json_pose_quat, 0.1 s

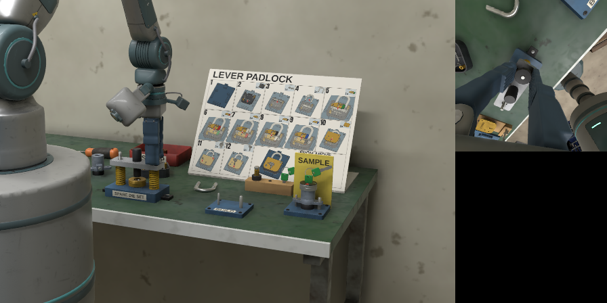R 496 36 98, 0 -1 -100, -89 -45 0, 28. Base. Camera -743 -943 518, 82 51 -25, 53 -85 1
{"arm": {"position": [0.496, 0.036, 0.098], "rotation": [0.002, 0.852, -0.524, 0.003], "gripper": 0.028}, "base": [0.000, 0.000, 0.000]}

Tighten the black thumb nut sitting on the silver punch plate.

{"arm": {"position": [0.494, 0.045, 0.099], "rotation": [0.000, 0.678, -0.735, -0.001], "gripper": 0.023}}
